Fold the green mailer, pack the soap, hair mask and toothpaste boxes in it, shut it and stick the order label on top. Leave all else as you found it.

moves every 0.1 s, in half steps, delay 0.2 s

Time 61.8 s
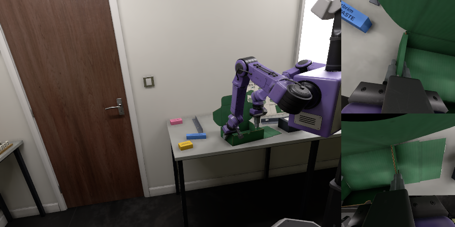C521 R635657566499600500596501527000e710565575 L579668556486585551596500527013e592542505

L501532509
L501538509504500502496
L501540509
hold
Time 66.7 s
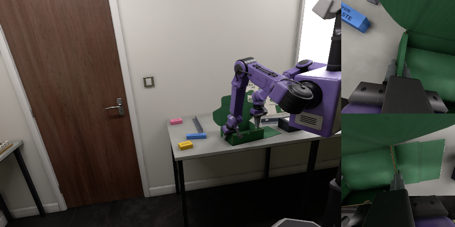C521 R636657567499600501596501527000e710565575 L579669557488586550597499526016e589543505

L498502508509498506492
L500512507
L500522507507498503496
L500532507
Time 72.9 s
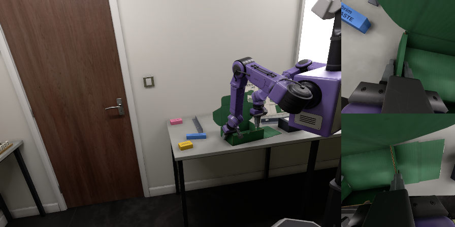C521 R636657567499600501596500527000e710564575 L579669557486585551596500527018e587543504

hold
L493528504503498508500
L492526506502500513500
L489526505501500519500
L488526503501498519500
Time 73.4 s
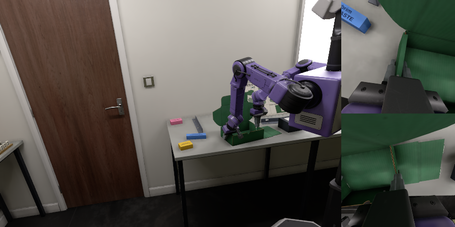C521 R636657567499600501596500527000e710564575 L579669557486585551596500527019e588543504

L488530503501496516500
L488532503
L488536503
L488538503
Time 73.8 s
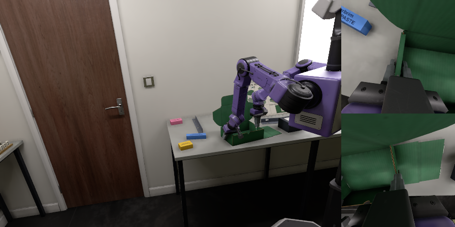C521 R636657567499600501596500527000e710564575 L579669557481585549597507525021e593542506

hold
hold
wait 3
L491528504505494504500
L493518504506494498500
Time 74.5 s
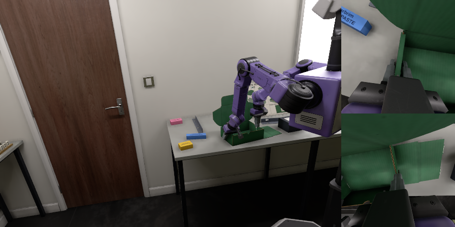C521 R636657567499600502596500527000e710564575 L579669557481585549597507525021e593542506

L496510505507494493500
L497504507509496492500
L497502507
L497504507507500500490
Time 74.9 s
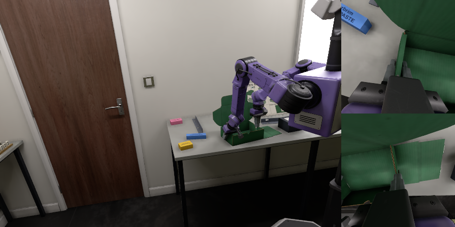C521 R636657567499600501596500527000e710564575 L579668557485585550596501527019e589542504

hold
L499508506504502502497
hold
L499510503503500501500
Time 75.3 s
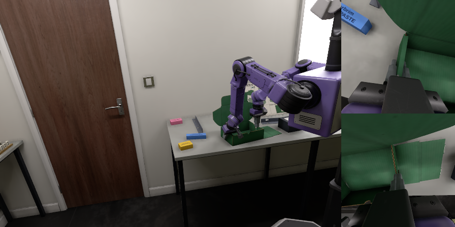C521 R636657566499600501596500527000e710564575 L579668557485584552596500527013e588542503

L499514503
L499520503503500501496
L499526503503500501509
L499532503
L499536503
L499534503
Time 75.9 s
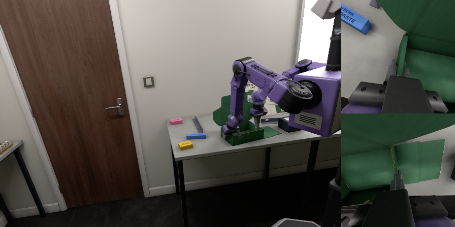C521 R636657567499600501596500527000e710564575 L579668557485585551596500527015e588543504

L499536503
hold
L499534506
L499534506
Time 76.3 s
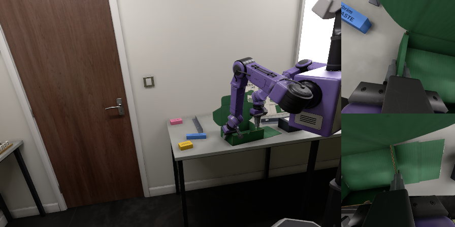C521 R636657567499600501596500527000e710564575 L579669557486585550596500527014e588543504

hold
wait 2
R498482501497500499500 L499528506
R504452502e526472502 L499522506
R522440512498500504500 L499520506
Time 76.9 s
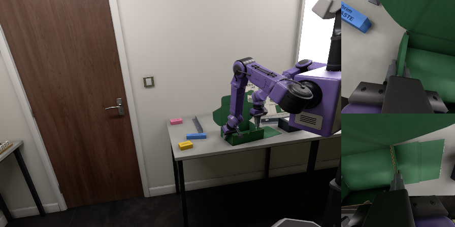C521 R636657566499600501596500527000e710564575 L579669557486586550596500527014e588543504

R549458520
R571492527498500504500
R581518530497500502514e589508503
R583534531497500502500e587520500
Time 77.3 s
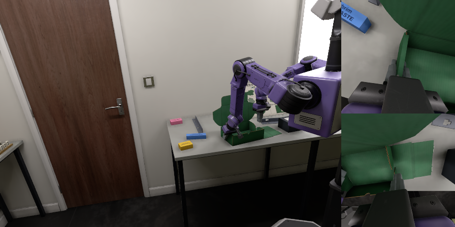C521 R642648568497600500596503527000e717560576 L579669557486585550596500527014e588542504

R581538530499500503540e586524495
R581538530499500503540e583520490
R574536527499500503527e573520487
R552526520e553516489
